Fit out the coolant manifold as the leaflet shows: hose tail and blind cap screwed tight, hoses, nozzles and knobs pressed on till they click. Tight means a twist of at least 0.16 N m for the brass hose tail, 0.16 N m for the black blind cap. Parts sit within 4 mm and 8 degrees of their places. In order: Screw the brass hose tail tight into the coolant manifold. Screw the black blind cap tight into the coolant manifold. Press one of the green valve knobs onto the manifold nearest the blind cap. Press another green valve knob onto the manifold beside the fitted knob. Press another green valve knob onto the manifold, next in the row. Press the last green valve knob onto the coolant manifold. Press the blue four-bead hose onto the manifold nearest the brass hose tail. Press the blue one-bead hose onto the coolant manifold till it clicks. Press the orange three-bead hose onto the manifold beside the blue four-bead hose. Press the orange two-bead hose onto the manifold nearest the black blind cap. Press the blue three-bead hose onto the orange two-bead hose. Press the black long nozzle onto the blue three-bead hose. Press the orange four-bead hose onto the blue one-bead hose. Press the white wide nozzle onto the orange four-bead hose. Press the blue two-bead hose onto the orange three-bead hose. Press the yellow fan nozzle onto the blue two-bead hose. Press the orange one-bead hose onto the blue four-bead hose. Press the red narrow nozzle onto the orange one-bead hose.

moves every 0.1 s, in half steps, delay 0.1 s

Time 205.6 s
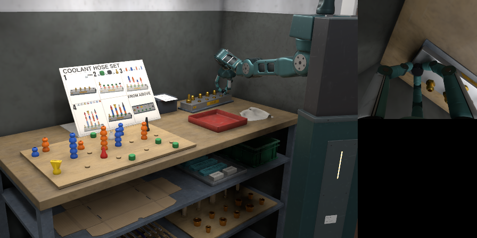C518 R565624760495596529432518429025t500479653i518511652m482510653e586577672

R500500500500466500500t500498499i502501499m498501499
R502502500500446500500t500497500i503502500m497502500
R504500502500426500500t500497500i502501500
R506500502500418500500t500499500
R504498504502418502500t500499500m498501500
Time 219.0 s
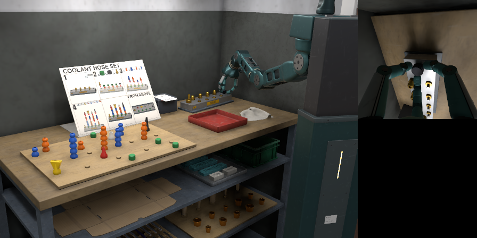C518 R566624761476596516515520403027t500479653i520511653m481511653e601590673

R500500500500506500500t500511495i487492493m514492492
R500502500500508500500t500519490i477487485m524486485
R498500500502518500500t500521489i475486483m526485483
R498498498502532500500
R498498498500552500500i477487486
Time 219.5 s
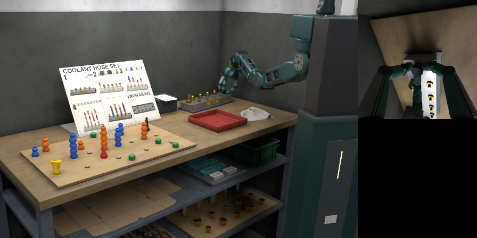C518 R566624761478596518507521402022t500481652i517510652m483510652e600592672

R496498498500570500500t500522488i474485483m528484481
R496498498500580500500i476486484m526485482
R496498498500578500500t500524486i473484481m529483479
R496498500500566498500t500526484i470482478m532481476
R496498500500548498500t500527484i469482477m533480475
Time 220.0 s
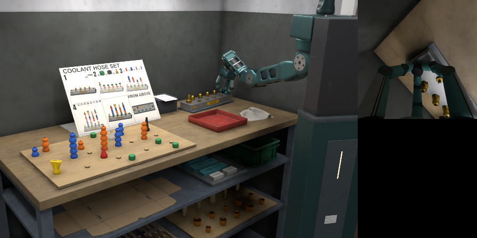C518 R566625760491596527452520415021t500481652i517510652m483510652e590586671

R498498500502526500500
Rm532481475
R500498500500502500500t500525486i471483479m530482478
Rt500522488i474485483m527483481
Rt500519490i478487486m524485485
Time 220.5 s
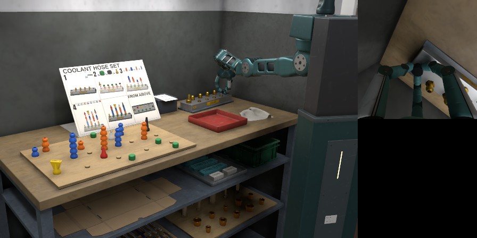C518 R566625760498596529434520428021t500481652i516509651m483510652e585575672

Rt500515493i483490490m519489489
R500498500502498500500t500505498i494496497m507496497
R500498500502496500500t500499500i499500500m499500500
R500498500500496500500i501500500
R500498500500494500500t500499500i501500500m499501500
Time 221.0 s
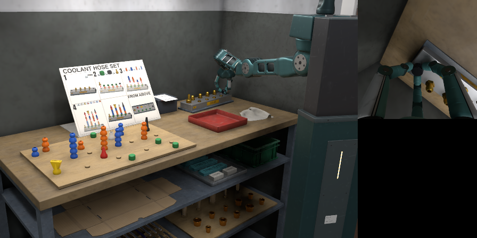C518 R565624760498596529435521427024t500480652i518510652m482510652e586577672

R500500502500482500500t500498499i501501499m499501499
R502502500500468500500t500497499i502501499m497502499
R502502500500446502500t500497499i502501499
R504500502498430504500m498501500
R506500502498420502500t500499501m498501501
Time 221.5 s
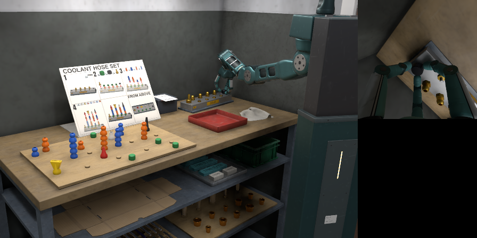C518 R565624760491596528453520414031t500476652i520512651m479512652e590586671

R506498502500420502500t500499501i501501501
R502500502500434504500
R500500502498452504500
R500500502498474502500
hold
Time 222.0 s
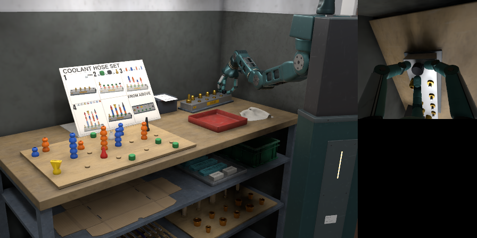C518 R566624761476596516511519402034t500475652i522513652m478513653e600590673

hold
R500500498500502500500t500503500i498499500m503498500
R500500498500504500500t500505500i496498500m505497500
R500500498500506500500
R500500500t500505500i496498500m505497500
